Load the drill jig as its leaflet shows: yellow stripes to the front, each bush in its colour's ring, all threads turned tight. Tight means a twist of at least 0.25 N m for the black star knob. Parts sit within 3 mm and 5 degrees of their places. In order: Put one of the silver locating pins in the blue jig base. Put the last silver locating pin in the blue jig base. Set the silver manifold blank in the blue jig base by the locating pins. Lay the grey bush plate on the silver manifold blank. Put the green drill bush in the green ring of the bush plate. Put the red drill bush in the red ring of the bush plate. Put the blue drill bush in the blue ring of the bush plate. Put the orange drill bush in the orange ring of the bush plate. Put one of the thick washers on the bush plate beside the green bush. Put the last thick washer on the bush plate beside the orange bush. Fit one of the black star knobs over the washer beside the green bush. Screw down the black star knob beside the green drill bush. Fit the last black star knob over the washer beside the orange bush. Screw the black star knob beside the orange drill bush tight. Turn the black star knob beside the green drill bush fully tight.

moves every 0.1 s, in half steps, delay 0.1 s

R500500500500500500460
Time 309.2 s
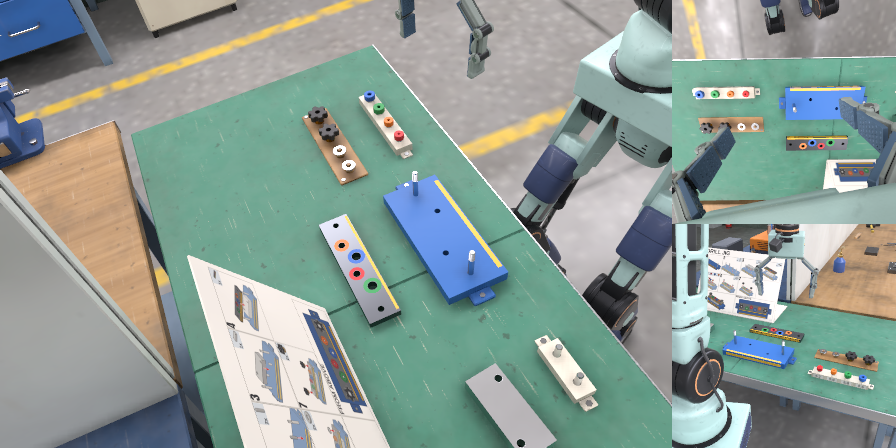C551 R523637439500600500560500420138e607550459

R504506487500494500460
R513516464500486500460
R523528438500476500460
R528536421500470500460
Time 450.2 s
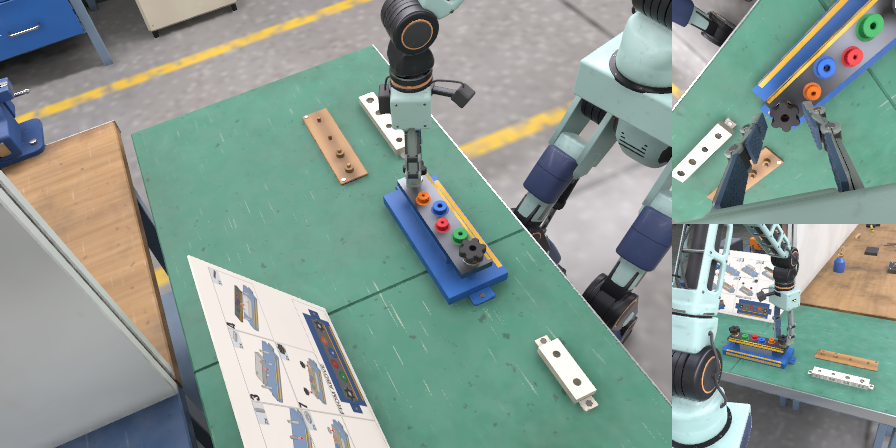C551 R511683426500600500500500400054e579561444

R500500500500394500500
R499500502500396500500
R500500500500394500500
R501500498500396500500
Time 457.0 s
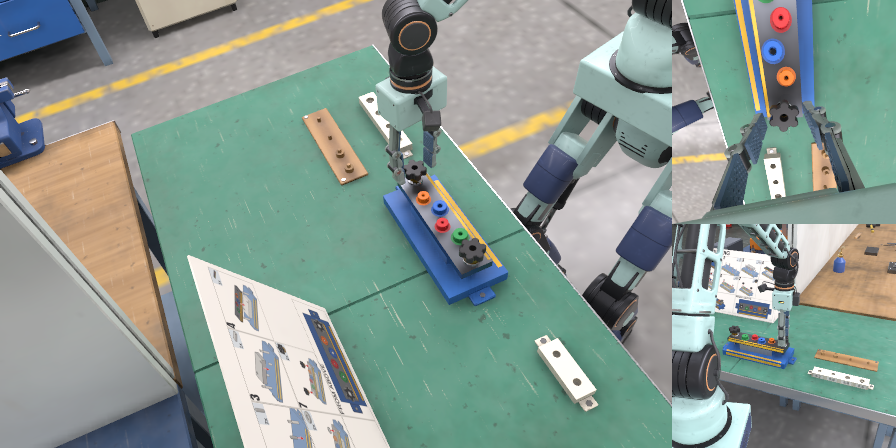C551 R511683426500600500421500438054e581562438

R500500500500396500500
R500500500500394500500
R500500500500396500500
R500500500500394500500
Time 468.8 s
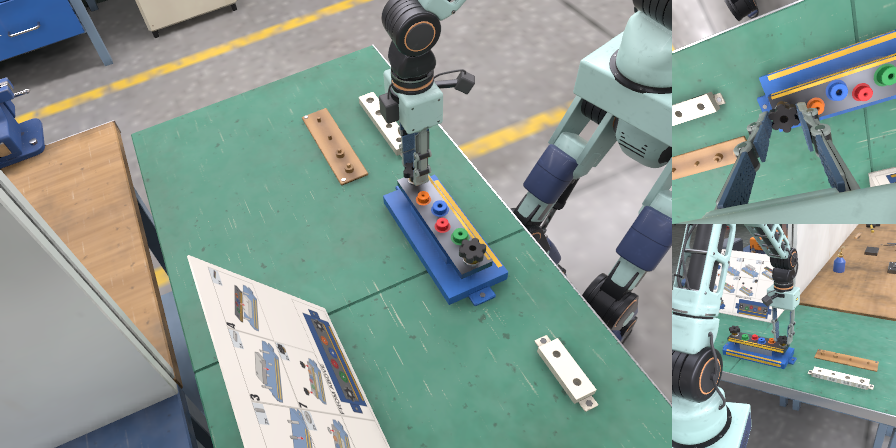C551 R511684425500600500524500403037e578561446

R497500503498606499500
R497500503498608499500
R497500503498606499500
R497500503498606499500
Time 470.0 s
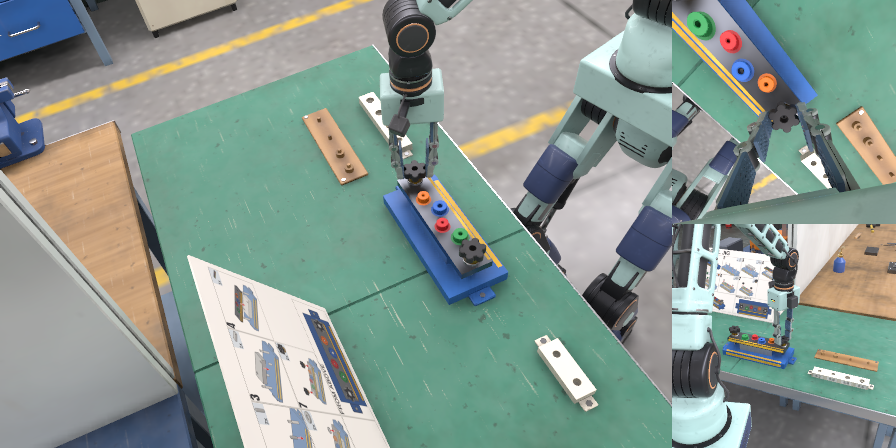C551 R511684425500600499400500508037e582563434

R499500504500552500500
R499500504502534501500
hold
hold
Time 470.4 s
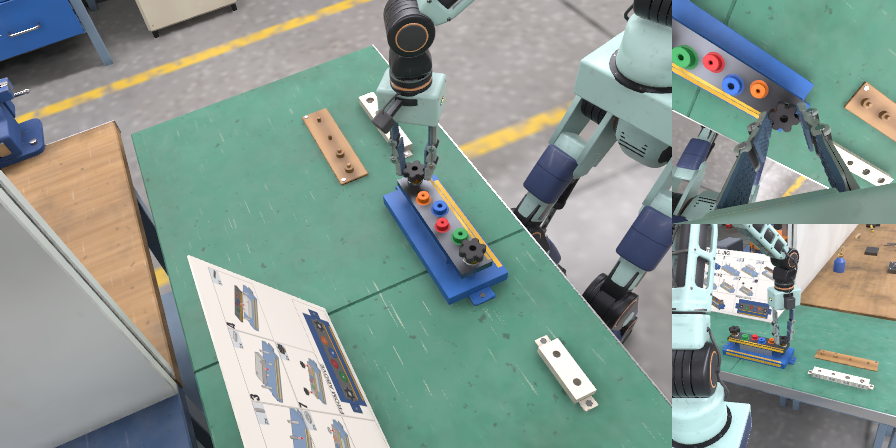C551 R511684425500600500406501534038e582563432

R499500504500506500520
hold
hold
hold
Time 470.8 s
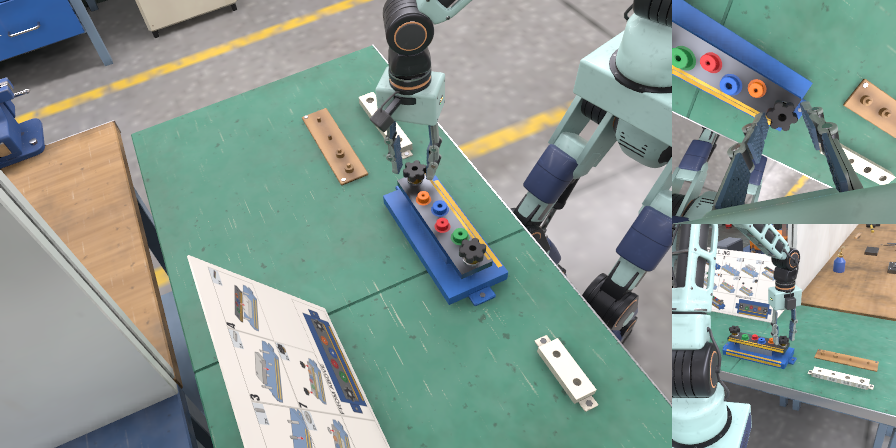C551 R511684426500600499407501536055e582563432

hold
hold
R500496500
R501478498
R502460494500496500500
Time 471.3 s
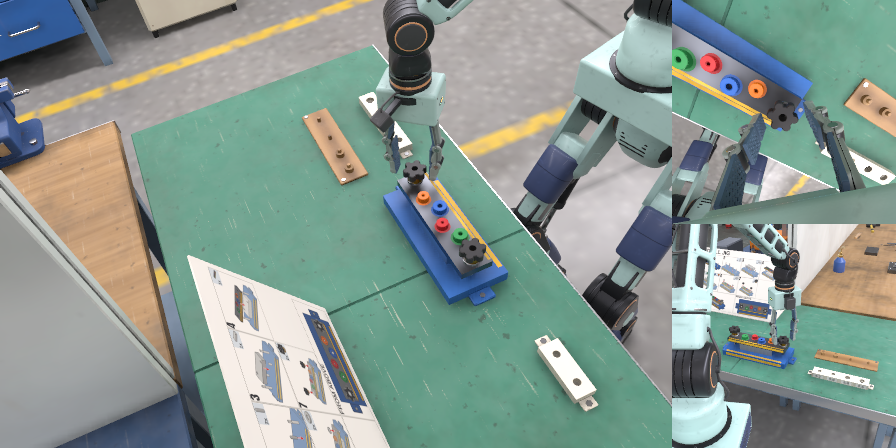C551 R511684426500600500407501537058e582563432

R510458476500484500500
R517468457500472500500
R523480446500466500500
R523490444500466500500
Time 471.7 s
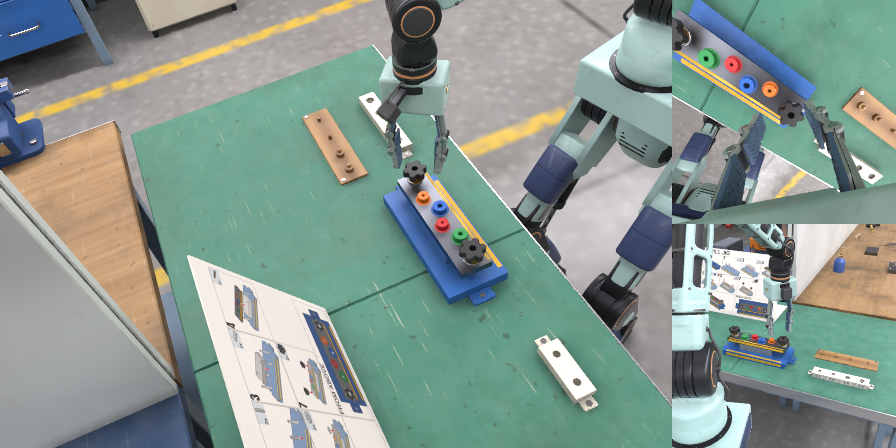C551 R513675421500600499403500526058e587560433

R524496442500466500500
R523496444500464500500
R523496444500464500500
R523496444500464500500
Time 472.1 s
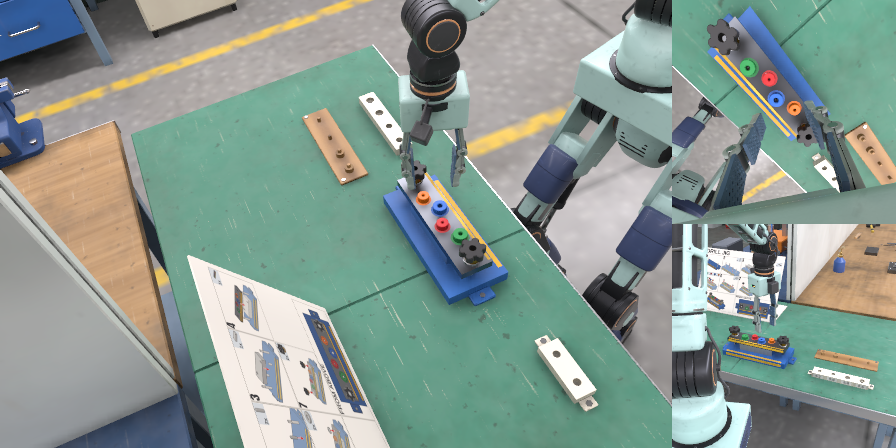C551 R517674410500600500400500503058e590560432

R523498444500466500500
R521498444500464500500
R521496444500464500500
R523496444498464499500
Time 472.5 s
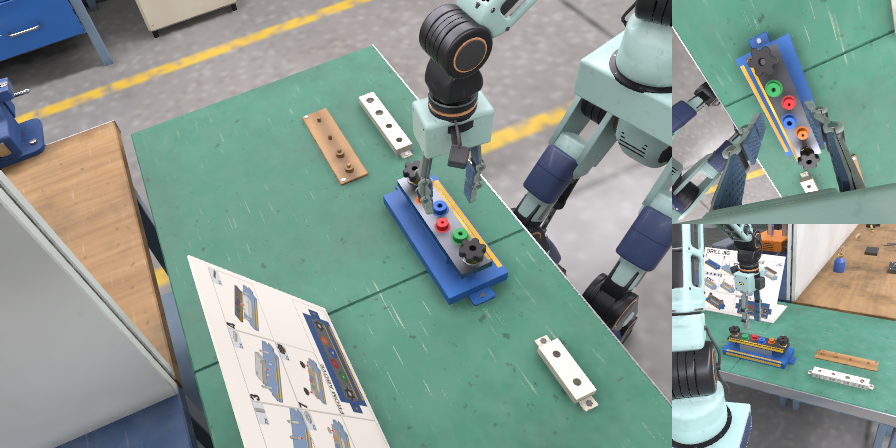C551 R523673396500600500404500472058e592560429

R523498444498466499500
R522500448500468500500
R519510458500474500500
R513516471500482500500
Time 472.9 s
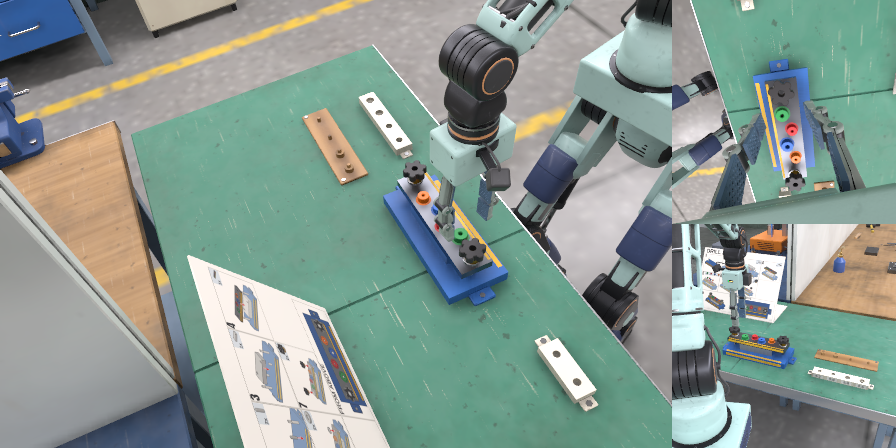C551 R528672384500600500415500448058e593561427

R504512487500490500500
R501504496
hold
hold
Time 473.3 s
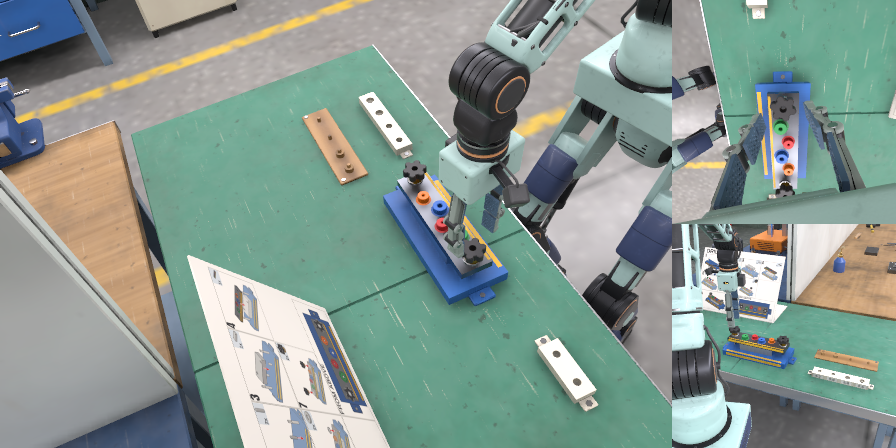C551 R529675380500600500420500440058e592562424

R500518500
R498536499
R498544499
R500536500
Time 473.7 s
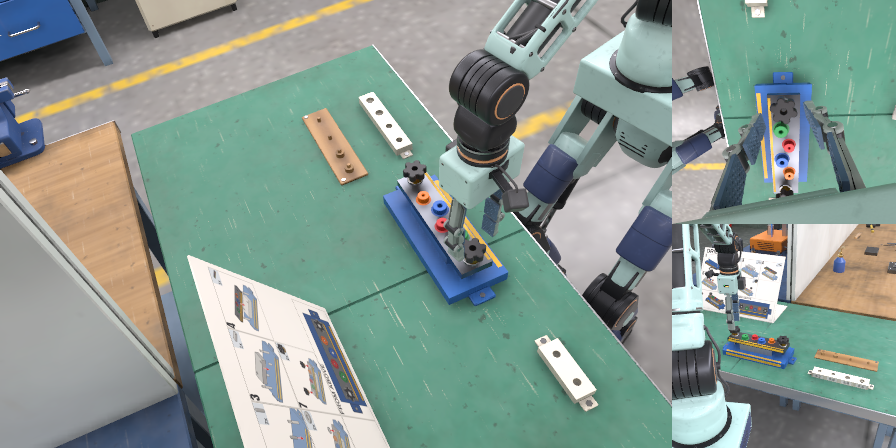C551 R529678380500600500420500440058e591563423

R502520501
hold
hold
hold
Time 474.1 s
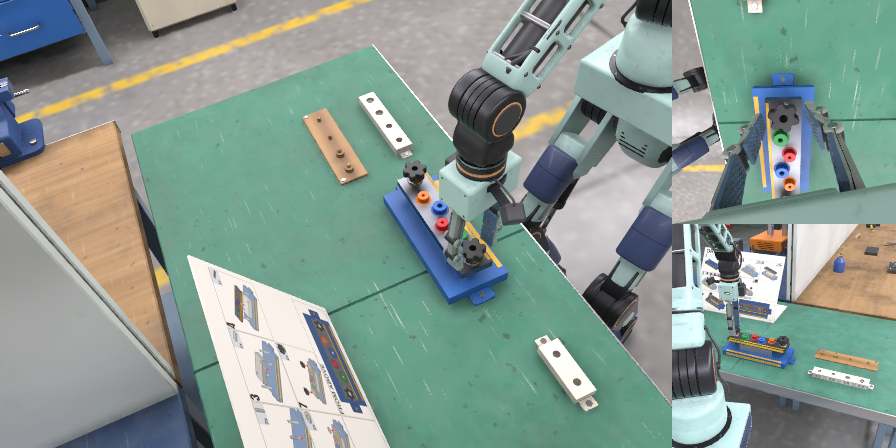C551 R529684380500600500420500440058e590565422

R499500502500500500460
R499500502500500500460
R500500500500500500460
R500500500500500500460
R500500500500500500461
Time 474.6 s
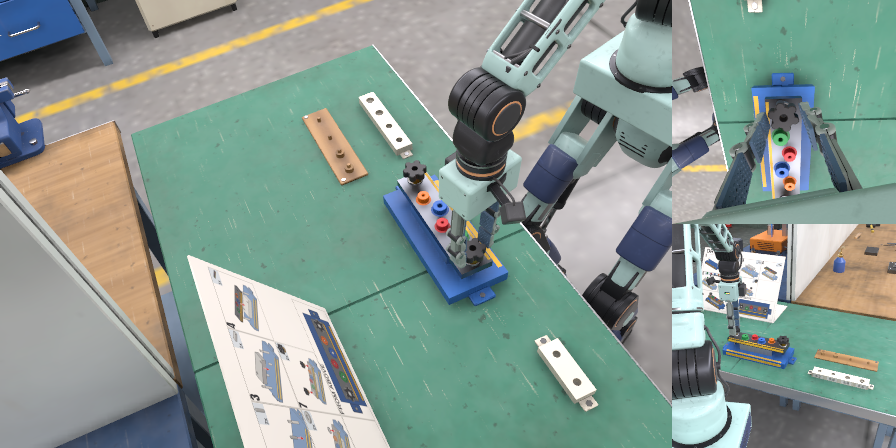C551 R529684380500600500420500440039e590565422

hold
R498500499500510500500
R498500499500526500500
R498500499500536500500
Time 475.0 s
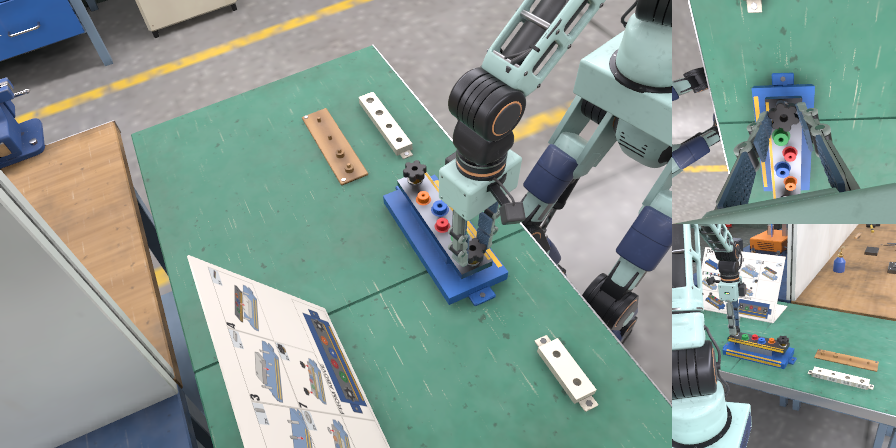C551 R529684380500600500418500443037e590565421

R498500499500542500500
R498500499498542499500
R498500499498542499500
R498500499500542500500
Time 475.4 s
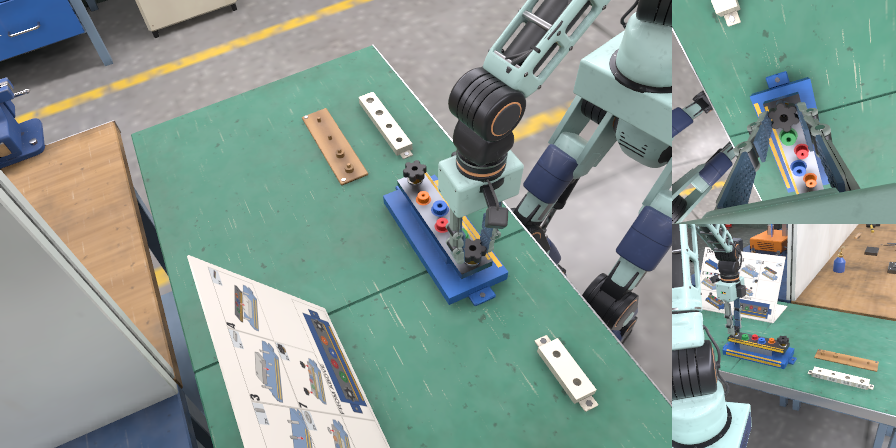C551 R529684380500600500406500467037e591565420

R498500499500544500500
R498500499500536500500
hold
hold
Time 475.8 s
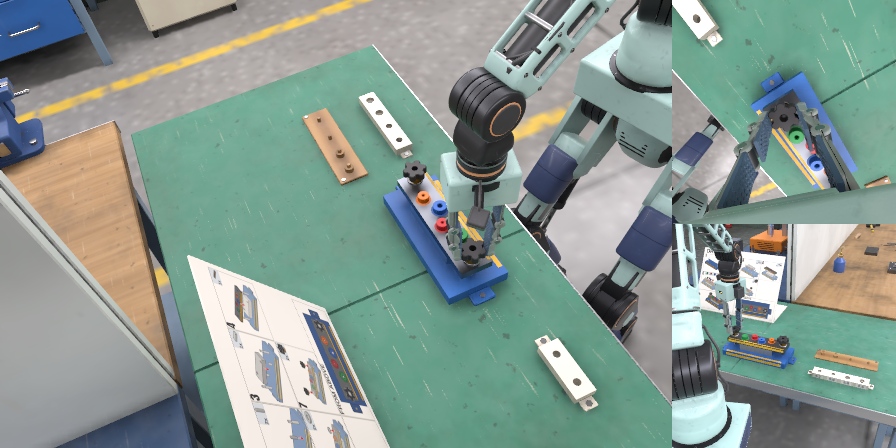C551 R530684380500600500400500493037e593566418

hold
R498500499500506500540
R498500499500506500540
R499500498500504500540
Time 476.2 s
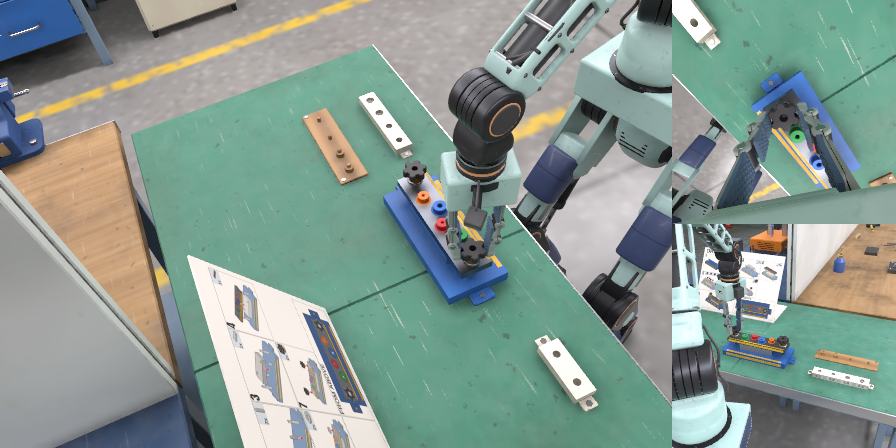C551 R529684380500600500400500495042e593566418

R501500498500502500540
R500500500500502500531
hold
hold
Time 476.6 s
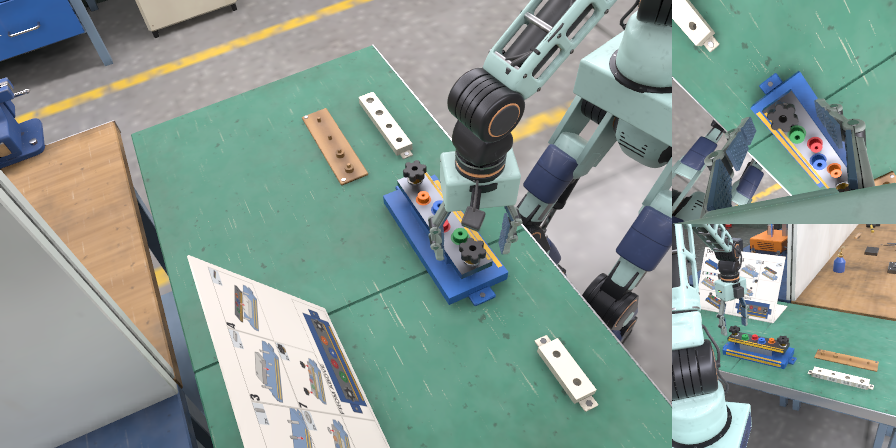C551 R529684380500600500400500497090e593566418

hold
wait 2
R500488500
R500468500
R500446500
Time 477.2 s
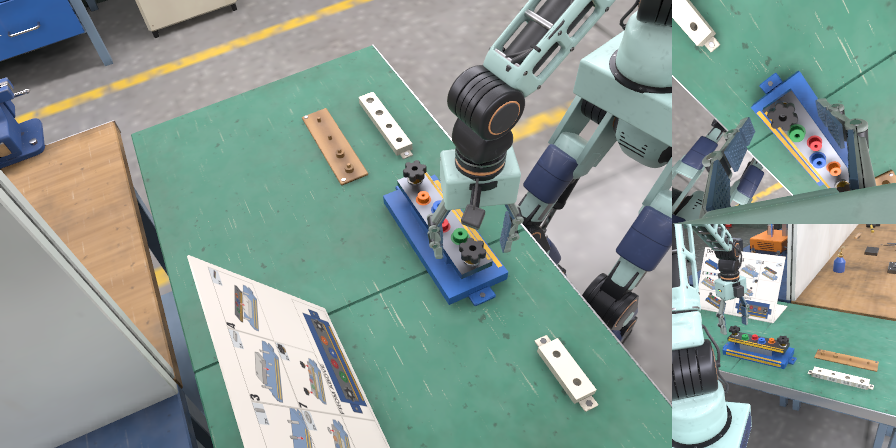C551 R529682380500600500400500497090e593566418

R496430499
R493424496
R486422492
R484430491
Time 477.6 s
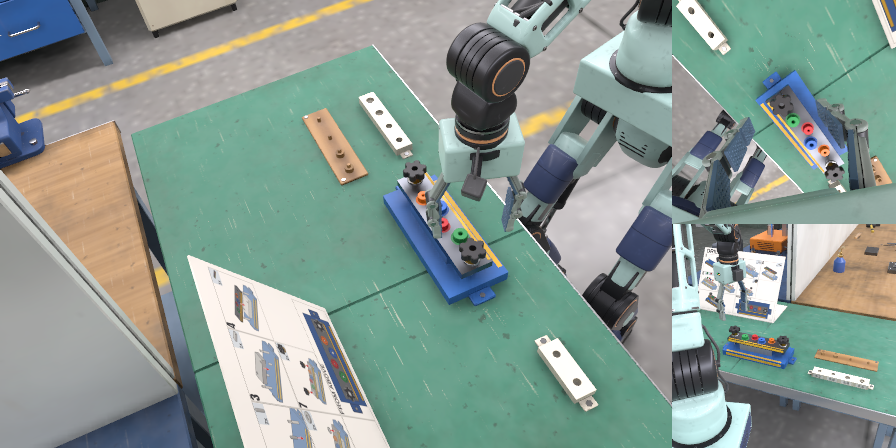C551 R529668380500600500400500497090e596562423

R483446493
R489468495
R494486498
R498498499
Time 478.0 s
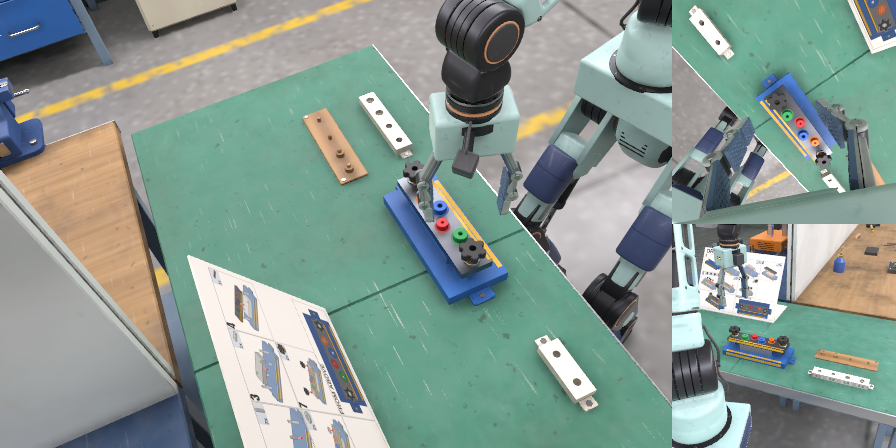C551 R525656378500600500400500497090e596561424

hold
hold
hold
hold
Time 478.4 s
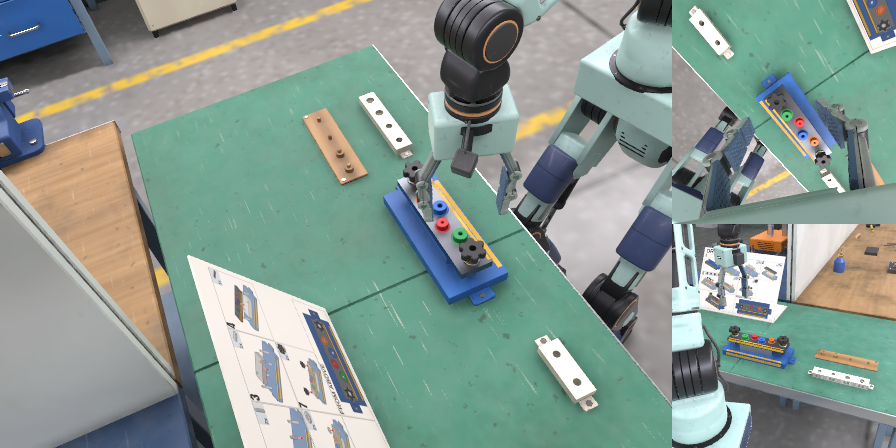C551 R525656378500600500400500497090e596561424

hold
hold
hold
hold
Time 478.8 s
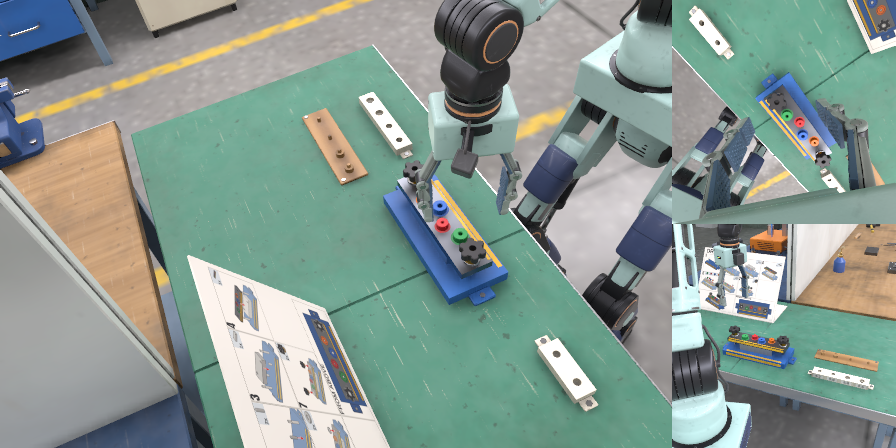C551 R525656378500600500400500497090e596561424

done
